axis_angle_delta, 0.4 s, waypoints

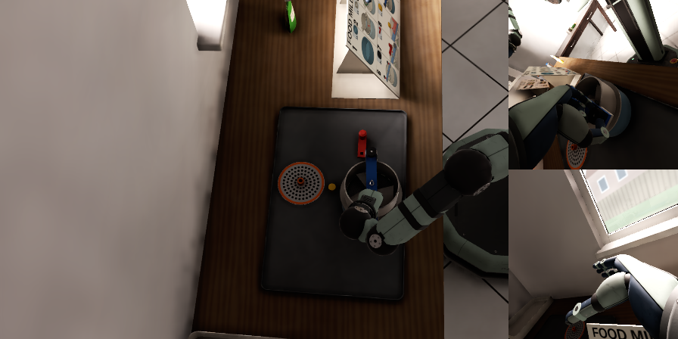R 554 -106 1154, 14 97 -20, 99 -12 8, 81, tips 13 -10 103, 18 89 104, 3 90 105, -11 90 102. L 470 363 918, 0 0 -100, 26 97 0, 11, tips 15 -22 91, 14 -54 92, 6 -38 53, -8 -36 47. Base. Camera 494 952 2463, 16 -40 -90, -99 -11 -13

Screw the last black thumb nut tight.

right position: 0.0 0.0 0.0; rotation: 0.99 -0.02 0.16 0.2
left position: -0.2 -0.1 -0.1; rotation: 0.01 0.00 -1.00 52.4; gripper: 0.0; thumb: -0.1 -1.1 -0.5; index: 0.2 1.3 -0.7; middle: 0.0 0.0 0.0; ring: 0.0 0.0 0.0
base: 0.0 0.0 0.0
